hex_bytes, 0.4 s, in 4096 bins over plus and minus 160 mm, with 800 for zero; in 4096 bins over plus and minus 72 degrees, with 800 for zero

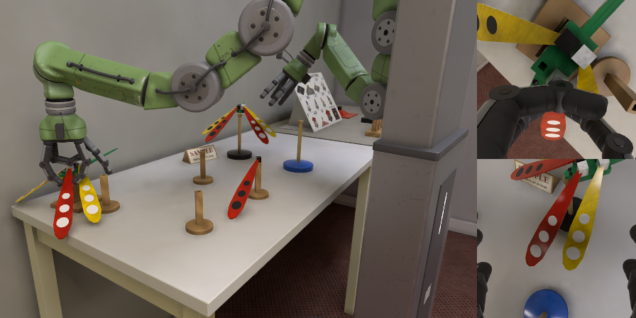R 118 143 1200, -60 79 11, 31 11 94, 126, tips 18 -74 147, 18 74 147, -18 74 147, -18 -74 147. L -390 275 772, -3 100 5, 96 2 28, 47, tips 18 85 142, 18 21 101, -18 -17 148, -18 15 147. Base. Camera 1162, 0 29 96, 100 -1 0

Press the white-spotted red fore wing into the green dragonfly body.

8057F98058008008000008008008008008008008008008008008008007FB7F67C67FC856803A1E8008008008008207FE80082C7DC80081D7FC800800800
